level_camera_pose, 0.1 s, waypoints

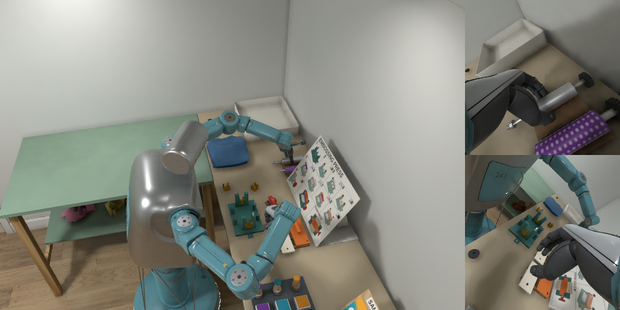R 121 1244 1014, 0 100 -1, -25 1 97, 33, tips 15 22 124, 24 71 125, 6 71 125. L 263 1395 1586, 27 96 -11, 17 -16 -97, 41, tips 15 -19 124, 24 -75 125, 6 -75 125. Base. Camera 1423, -2 65 76, 100 3 0
R530811504500600499475501597033t500500500i500500500m500500500 L566849646527596489517484403041t500500500i500500500m500500500 B500500500

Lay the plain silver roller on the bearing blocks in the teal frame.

R530811504500600499474501597034i500499500 L566849646526596489516484403038t500497500i500502500m500503500
